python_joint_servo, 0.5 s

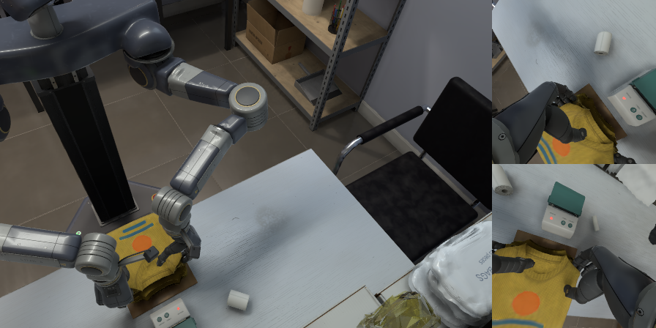R joints 24 90 -100 80 91 -79 74, 474 -71 101, -56 18 -81, 77 -25 -59, 35, tips 15 22 124, 21 72 125, 4 73 125, -13 70 122, -28 73 109. L joints 23 93 -102 86 92 -80 152, 488 54 105, 0 -57 -82, 0 -82 57, 62, tips 15 -8 124, 21 -85 125, 4 -85 125, -13 -86 121, -27 -88 109. Torso joints 515. Base. Camera 888 -49 1070, -48 36 -80, 53 85 7
right.servo_j([0.422, 1.577, -1.753, 1.400, 1.592, -1.385, 1.292])
right.gripper.move(0.035)
right.move_thumb(0.015, 0.022, 0.124)
right.move_index(0.021, 0.072, 0.125)
right.move_middle(0.004, 0.073, 0.125)
right.move_ring(-0.013, 0.070, 0.122)
right.move_little(-0.028, 0.073, 0.109)
left.servo_j([0.409, 1.615, -1.777, 1.493, 1.613, -1.398, 2.645])
left.gripper.move(0.062)
left.move_thumb(0.015, -0.008, 0.124)
left.move_index(0.021, -0.085, 0.125)
left.move_middle(0.004, -0.085, 0.125)
left.move_ring(-0.013, -0.086, 0.121)
left.move_little(-0.027, -0.088, 0.109)
torso.move(0.515)
base.move(0.000, 0.000, 0.000)

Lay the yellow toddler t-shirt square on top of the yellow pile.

right.servo_j([0.415, 1.610, -1.773, 1.388, 1.623, -1.371, 1.282])
right.gripper.move(0.021)
right.move_thumb(0.015, 0.028, 0.124)
right.move_index(0.021, 0.065, 0.125)
right.move_middle(0.004, 0.064, 0.125)
right.move_ring(-0.013, 0.064, 0.122)
right.move_little(-0.027, 0.066, 0.110)
left.servo_j([0.411, 1.627, -1.767, 1.496, 1.624, -1.409, 2.645])
left.move_ring(-0.013, -0.085, 0.121)
torso.move(0.509)
